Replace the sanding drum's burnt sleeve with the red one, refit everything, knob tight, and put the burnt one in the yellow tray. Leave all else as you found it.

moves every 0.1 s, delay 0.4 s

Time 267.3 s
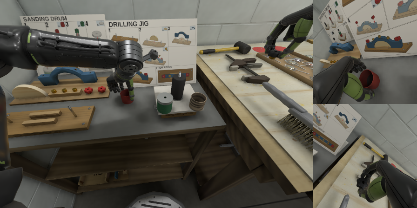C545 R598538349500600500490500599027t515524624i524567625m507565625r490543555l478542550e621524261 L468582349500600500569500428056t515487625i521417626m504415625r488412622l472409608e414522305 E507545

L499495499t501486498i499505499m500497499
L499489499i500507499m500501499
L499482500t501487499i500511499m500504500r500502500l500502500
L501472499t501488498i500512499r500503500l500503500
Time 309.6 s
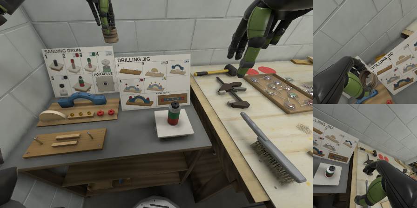C545 R545529312500600500530500595070t515504624i524590625m506589625r490540566l479539560e605497256 L458527375500600500505500400045t515482625i521422625m504421625r488427622l472425609e414514301 E507545

R500493499e501492500 L500493498e499493500
hold
hold
hold
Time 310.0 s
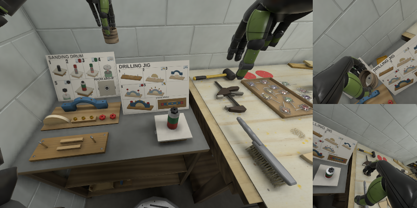C545 R545530312500600500530500595070t515504624i524590625m506589625r490540566l479539560e606498256 L458529375500600500505500400045t515482625i521422625m504421625r488427622l472425609e413515301 E507545

hold
hold
E507500
E527500
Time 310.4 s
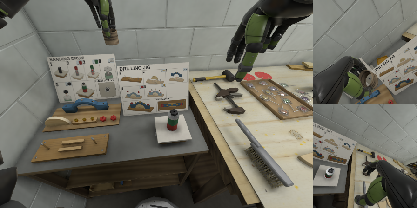C545 R545531312500600500530500595070t515504625i524590625m506589625r490540566l479539560e606499256 L458529375500600500505500400045t515482625i521422625m504421625r488427622l472425609e413516301 E507545

E557500
E589501
E618501
E640501
E651501
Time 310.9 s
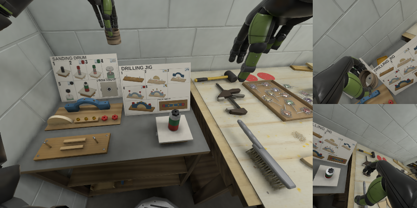C545 R550531309500600500536500593070t515504624i524590625m506589625r490540566l479539560e607499249 L467529377500600500500500400045t515482625i521422625m504421625r488427622l472425609e417516306 E510545

Lt502487497m500503500 E651501
E639501
E617501
E587501
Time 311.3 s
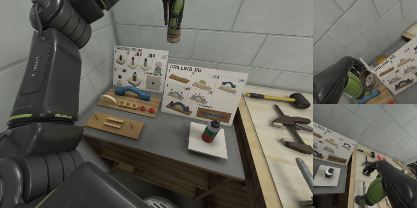C545 R582530276500600500577500564070t515504624i524590625m506589625r490540566l479539560e603499196 L542529376500600500451500413045t515482625i521422625m504421625r488427622l472425609e465516337 E539545

E552500
hold
hold
hold
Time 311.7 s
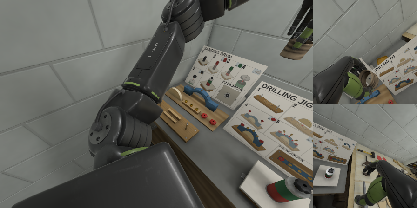C545 R594530223500600500599500512070t515504624i524590625m506589625r490540566l479539560e568499145 L616529329500600500411500454045t516482624i521421625m503421626r488427622l472425609e530516339 E573545

hold
hold
hold
hold
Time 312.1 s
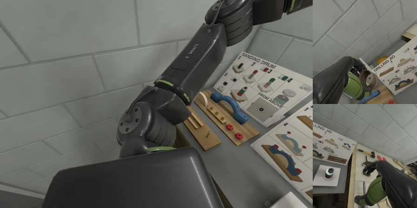C545 R593530212500600500600500499070t515504624i524590625m506589625r490540566l479539560e556499137 L628529313500600500406500466045t516482624i521421625m503421626r488427622l472425609e544516335 E580545

B500501496
B500502488
B501503479
B501503471
B502504463
Lt500487498m501504499 B502506456
B502507449
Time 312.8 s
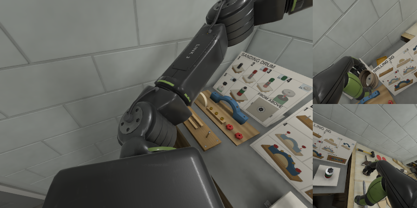C545 R593530211500600500600500499070t515504624i524590625m506589625r490540566l479539560e556499137 L628529313500600500406500466045t516482624i521421625m503421626r488427622l472425609e545516334 E580545

B502508442
B503509436
B503509431
B503509426
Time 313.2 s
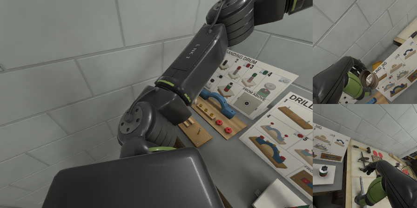C545 R593530211500600500600500499070t515504625i524590625m506589625r490540566l479539560e554499136 L628529313500600500406500466045t515482624i521421625m504421625r488427622l472425609e546516334 E580545

B503510422
B504511420
B504511418
B504511417
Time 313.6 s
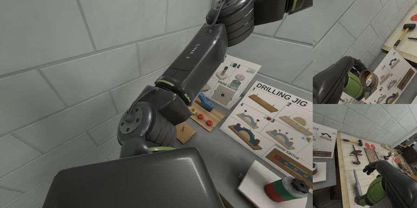C545 R593530211500600500600500499070t515504624i524590625m506589625r490540566l479539560e554499136 L628529313500600500406500466045t515482624i521422625m504421625r488427622l472425609e547516333 E580545

B503511417
B503510418
B504510419
B504510422
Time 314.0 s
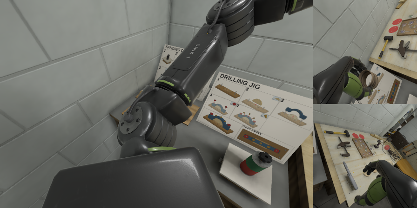C545 R593530211500600500600500499070t515504624i524590625m506589625r490540566l479539560e553499136 L628529313500600500406500466045t515482624i521422625m504421625r488427622l472425609e547516334 E580545

B503510425
B503509429
B503509434
B502508440
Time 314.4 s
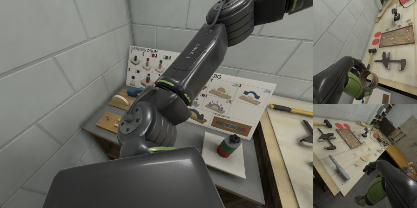C545 R593530211500600500600500499070t515504624i524590625m506589625r490540566l479539560e554499136 L628529313500600500406500466045t515482624i521422625m504421625r488427622l472425609e547516334 E580545

B502507447
B502506454
B502505461
B501504468
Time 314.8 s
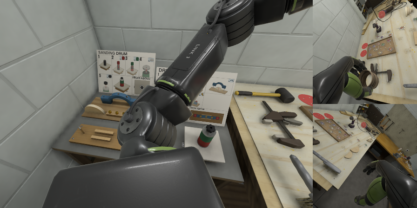C545 R593530211500600500600500499070t515504625i524590625m506589625r490540566l479539560e554499136 L628529313500600500406500466045t515482624i521422625m504421625r488427622l472425609e546516334 E580545

B501503476
B500502485
hold
hold
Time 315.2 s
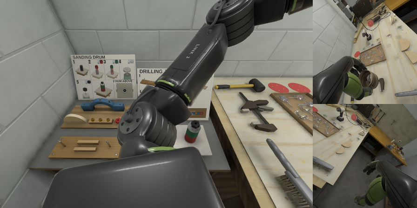C545 R593530211500600500600500499070t515504624i524590625m506589625r490540566l479539560e555499137 L628529313500600500406500466045t515482624i521422625m504421625r488427622l472425609e545516334 E580545

hold
hold
Lt502487498
hold
